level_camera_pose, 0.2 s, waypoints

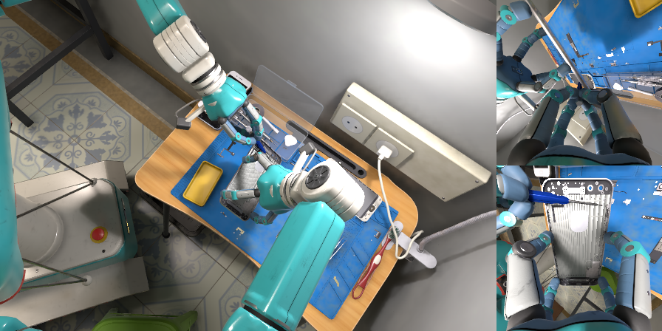R 37 655 207, -50 82 28, 15 40 -90, 96, tips 0 -55 124, 53 0 124, 0 54 123, -56 0 124. L 38 621 303, 59 69 -43, -71 69 15, 4, tips 0 8 123, 9 0 123, 0 -9 123, -10 0 123. Base. Camera 785, 4 93 36, 100 -5 0
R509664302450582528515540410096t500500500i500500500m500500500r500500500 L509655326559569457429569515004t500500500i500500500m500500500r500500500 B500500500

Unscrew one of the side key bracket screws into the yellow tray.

R509664302450582528515540410081t500516500i473500497m500471497r529500498 L510655325559569457429569515000t500492496i488502493m499511494r513502492
